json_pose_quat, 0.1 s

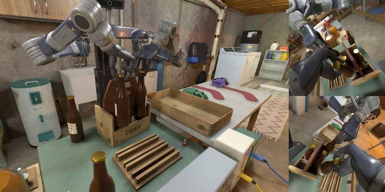R 523 -139 325, -11 3 -99, -14 99 5, 20, tips 14 27 124, 24 61 125, 7 63 126, -10 43 56, -22 42 51. L 472 -16 317, -9 -6 -99, -19 98 -4, 20, tips 15 -28 124, 24 -63 125, 6 -62 125, -10 -43 56, -22 -42 51. Base. Camera 1034 -359 463, -78 51 -36, 53 85 3
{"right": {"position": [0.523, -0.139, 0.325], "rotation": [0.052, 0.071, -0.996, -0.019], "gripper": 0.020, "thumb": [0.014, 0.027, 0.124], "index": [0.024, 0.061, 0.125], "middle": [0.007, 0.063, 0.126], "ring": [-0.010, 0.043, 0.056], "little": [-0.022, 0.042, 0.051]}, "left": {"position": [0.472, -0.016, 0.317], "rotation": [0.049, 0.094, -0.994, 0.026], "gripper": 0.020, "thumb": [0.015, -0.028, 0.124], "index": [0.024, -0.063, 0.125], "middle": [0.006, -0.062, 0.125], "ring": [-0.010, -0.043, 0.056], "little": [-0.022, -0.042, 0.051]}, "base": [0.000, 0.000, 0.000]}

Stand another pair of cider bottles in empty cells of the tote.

{"right": {"position": [0.496, -0.143, 0.321], "rotation": [0.053, 0.085, -0.995, -0.018], "gripper": 0.005, "thumb": [0.018, 0.053, 0.115], "index": [0.022, 0.049, 0.121], "middle": [0.006, 0.049, 0.120], "ring": [-0.011, 0.043, 0.056]}, "left": {"position": [0.461, -0.017, 0.316], "rotation": [0.050, 0.094, -0.994, 0.025], "gripper": 0.005, "thumb": [0.017, -0.051, 0.116], "index": [0.022, -0.051, 0.121], "middle": [0.006, -0.052, 0.120], "little": [-0.022, -0.041, 0.051]}}
